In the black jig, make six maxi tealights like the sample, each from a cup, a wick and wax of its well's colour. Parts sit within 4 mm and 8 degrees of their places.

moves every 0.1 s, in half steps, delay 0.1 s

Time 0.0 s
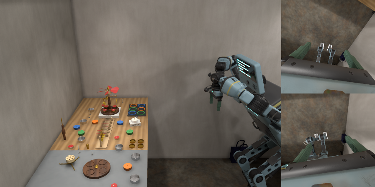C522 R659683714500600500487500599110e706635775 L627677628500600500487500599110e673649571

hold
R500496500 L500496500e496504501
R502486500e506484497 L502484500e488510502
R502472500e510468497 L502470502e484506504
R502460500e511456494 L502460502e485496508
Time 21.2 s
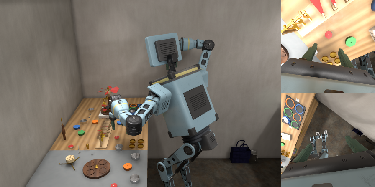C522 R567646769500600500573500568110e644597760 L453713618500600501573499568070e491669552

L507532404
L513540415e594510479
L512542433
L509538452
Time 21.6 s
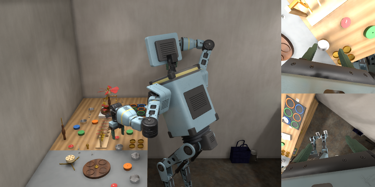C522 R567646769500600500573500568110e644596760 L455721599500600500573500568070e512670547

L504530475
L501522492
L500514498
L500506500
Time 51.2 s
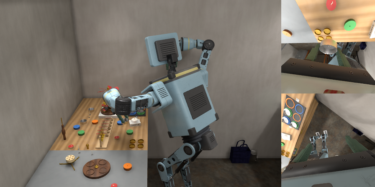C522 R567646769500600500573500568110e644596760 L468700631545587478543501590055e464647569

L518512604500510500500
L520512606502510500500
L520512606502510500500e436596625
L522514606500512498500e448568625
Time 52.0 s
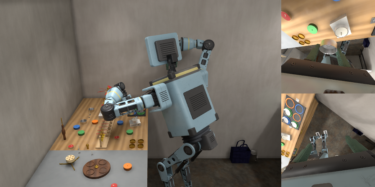C522 R567646769500600500573500568110e644596760 L477706677541586471558500582055e439675619

L526518601502512500500e493474610
L526518601502512500500e501468609
L526518603502510500500e511480612
L528520601502510500500e521496608
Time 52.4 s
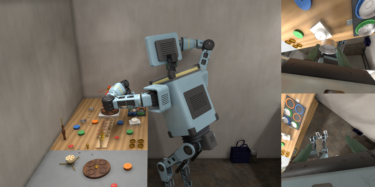C522 R567646769501600500573500568110e644596760 L483710699538586467565500576055e439670644

L530520601502510500500e529490609
L528520601500510500500e537486606
L528520603502510502500
L530522601502508500500
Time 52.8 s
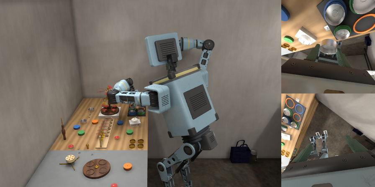C522 R567646769500600500573500568110e644596760 L489714722535586464571501571055e447668668

L529526599502506500500
L528530593502504500500
L523536573502504500500
L516538550
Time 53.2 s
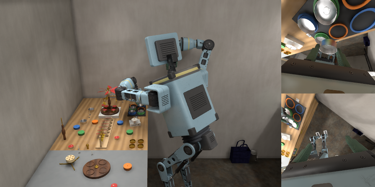C522 R567646769500600500573500568110e644596760 L495720741534586463573501568055e460671686

L506534525
L501526508
L500516502
L500508500
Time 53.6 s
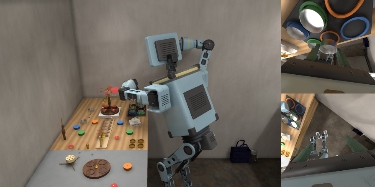C522 R567646769500600500573500568110e644596760 L496726745534587463574500568055e464673689

L500504500
hold
hold
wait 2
L500508500
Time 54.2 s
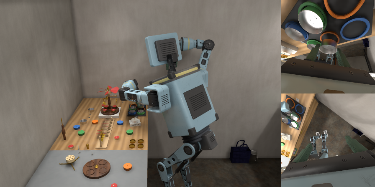C522 R567646769500600500573500568110e644596760 L496726745534587463573500568055e464674689

L502516500
L502524500e502504502
L500526502
L500520502
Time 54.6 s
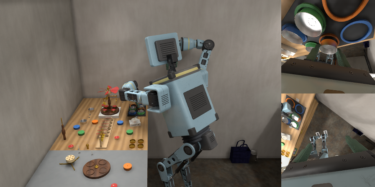C522 R567646769500600500573500568110e644596760 L496731745534587463573500568055e464675690

L500514500
hold
L500506498500500500511
L500502500
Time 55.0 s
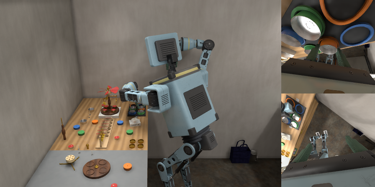C522 R567646769500600500573500568110e644596760 L497733745534587463574500568056e465676689

hold
L500500500
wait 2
L500486500
L498470498
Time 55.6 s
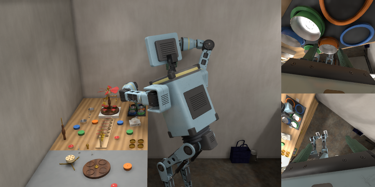C522 R567646769500600500573500568110e644596760 L497732745534587463574500568066e464676689

L494444489
L488426474500500500468
L475420455500498502500
L466424438502498502500e443448442
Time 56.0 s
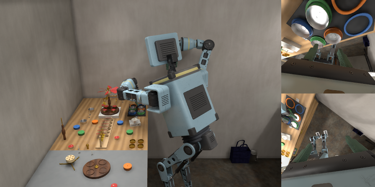C522 R567646769500600500573500568110e644596760 L493717739533587464573500568049e458669684

L460434427503498504500e438438425
L458440422505496503500e443448420
L455444420505496503500
L453446420505496505500
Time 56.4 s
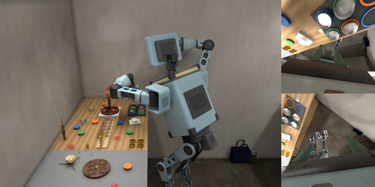C522 R567646769500600500573500568110e644596760 L484704723531589468572500570034e445658666

L453452418505496505500
L451452417505496505500e469462402
L449456417505496505500e476454398
Re500496498 L449460417505496505500e485468401
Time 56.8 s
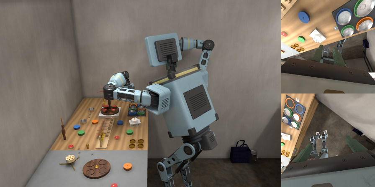C522 R567646769501600500573500568110e644597760 L474694704528592473569500572034e438651645

L448464415505496505500e491482400
L446468415505496505500
L442476412503496506500
L442478412505496507500
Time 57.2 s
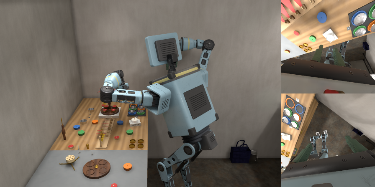C522 R567646769500600500573500568110e644596760 L462686685525594478567500575034e438649622

L442484414505496507500
L440488412505496507500
L438492412505496505500
L438498414505496505500
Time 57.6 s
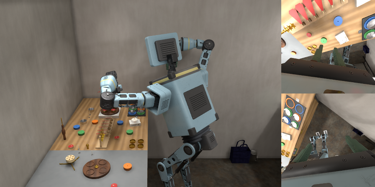C522 R567646769500600500573500568110e644596760 L449684666521596484564499577034e442652601

L436504415503496508500
L436510415503496508500e537510425
L437514417505496507500
L437520419505496507500
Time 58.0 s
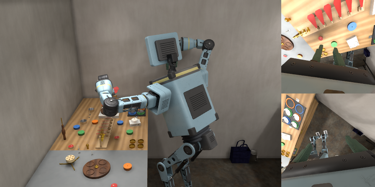C522 R567646769500600500573500568110e644595760 L435685647516598488562500579034e450654584

L437526417505496507500e538524446
L437528419505496507500e535522452
Re500502498 L437532421503496508500e532522461
L436536423503496510500e529518467
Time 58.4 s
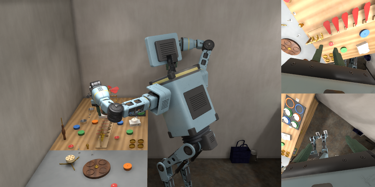C522 R567646769500600500573500568110e644596760 L421692629511599492559500581034e458659573

L436542427505496509500e528516471
L438546425505496507500e527512476
L438548427505496507500e520510483
L436554429503494508500e514508488
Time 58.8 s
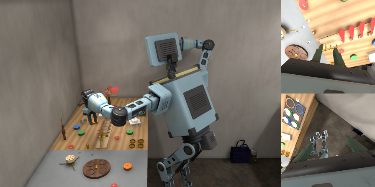C522 R567646769500600500573500568110e644596760 L407701612506600497557499582034e464662568

L437556433503496508500e507506495
L439558432503496508500
L441558434503496508500
L444558442
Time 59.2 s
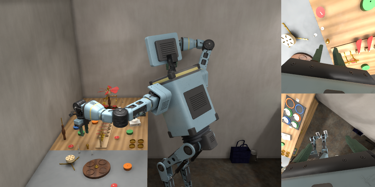C522 R567646769500600500573500568110e644596760 L394714597502600499554500584034e464663567

L455554454
L467546469501500504500
L483534484
L493524493
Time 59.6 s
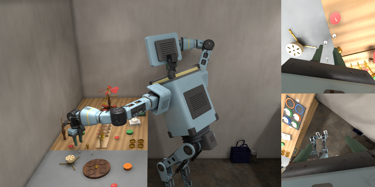C522 R567646769500600500573500568110e644596760 L387724589500600500554500584034e461662570

L498514500
hold
L500502502
hold
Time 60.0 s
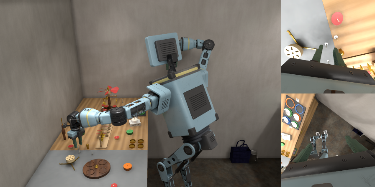C522 R567646769500600500573500568110e644596760 L387726589500600500554500584034e461662570

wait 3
L499508494
L498518490
L499526492
L499528496
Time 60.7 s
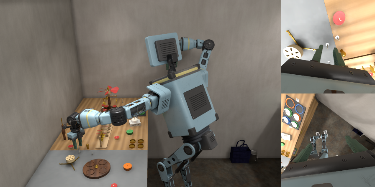C522 R567646769500600500573500568110e644596760 L386730588500600500554500584034e461662571

L501522496
L502514498
L500508500
hold
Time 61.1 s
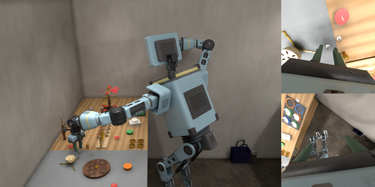C522 R567646769500600500573500568110e644596760 L387733587500600500554500584034e460662571

hold
L500498500500500500482
L500500500
hold
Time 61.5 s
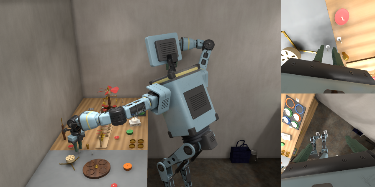C522 R567646769500600500573500568110e644596760 L386733587500600500554500584016e460662571

hold
L500500500500500500484
hold
hold
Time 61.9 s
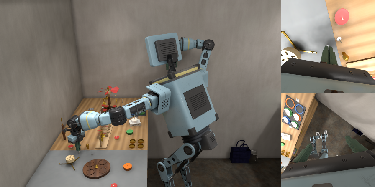C522 R567646769500600500573500568110e644596760 L386733587500600500554500584001e460662571

hold
hold
hold
L500486500
L500468502
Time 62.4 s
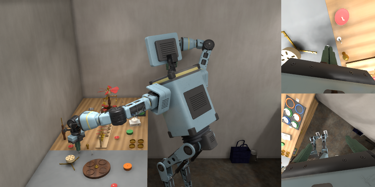C522 R567646769500600500573500568110e644596760 L386732587500600500554500584001e461662571

L505442507
L510422515
L519412531e513504492
L530412548e507506493
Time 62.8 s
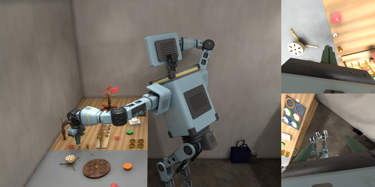C522 R567646769500600500573500568110e644596760 L389716591499600500554500584001e463662568

L538422561
L543430570
L548444578
L554458585
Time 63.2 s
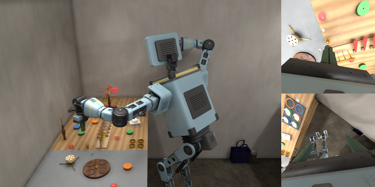C522 R567646769500600500573500568110e644596760 L398701606499600500554501584001e464662568

L556470590
L557480592
L557488592
L559494592
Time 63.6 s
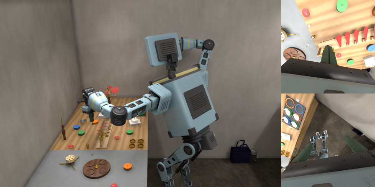C522 R567646769501600500573500568110e644596760 L410696625499600499554501584001e461660570

L559500594
L559504594
L559506592
L558510590
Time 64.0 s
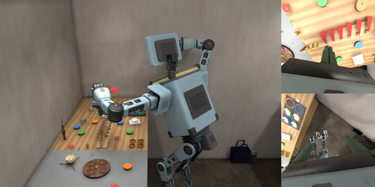C522 R567646769501600500573500568110e644596760 L423696646499600499554501584001e455658577

L556512590
Re500500498 L557514592e464480558
L557516592
L556516590
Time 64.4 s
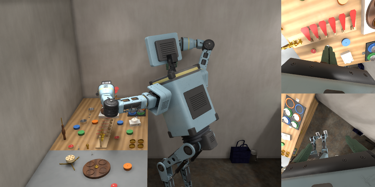C522 R567646769501600500573500568110e644596759 L436699666499600499554501584001e446654591

L558522588
L556522590
L556522590e472486591
L556524590e478486596
